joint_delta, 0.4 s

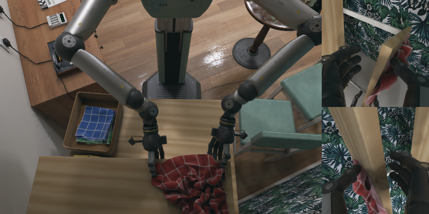R joints 89 28 -112 90 -21 -46 -45, 768 -80 1103, 86 12 -49, -50 13 -85, 55, tips 0 -37 145, 23 36 146, 0 36 147, -23 35 147. L joints 95 43 -122 101 -9 -40 -51, 735 171 1101, 85 -17 -50, 52 15 84, 56, tips 0 38 145, 23 -36 146, 0 -36 147, -23 -36 146. Torso joints 882. Base. Camera 871 -33 2008, -38 -3 -93, -2 100 -3

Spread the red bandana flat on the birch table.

R495498494494512501495499t500501500i500500500m500500500r500500500 L498499500497496504503485t500493499i500499500m500500500r500500500 B500500500
